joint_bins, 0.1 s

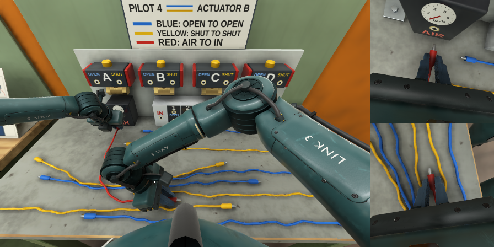R joints 92 -18 -116 86 -79 92 12, 299 47 17, -2 -50 -87, -100 3 0, 13. L joints 96 52 -116 97 -116 50 -123, 576 283 59, 50 1 -87, -1 -100 -2, 12. Torso joints 357. Base. Head 0 42. Camera 113 0 492, 74 0 -67, 0 -100 0

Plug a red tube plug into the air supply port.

128 128 128 128 128 128 128 0 128 128 128 128 128 128 128 0 128 128 128 128 128 128
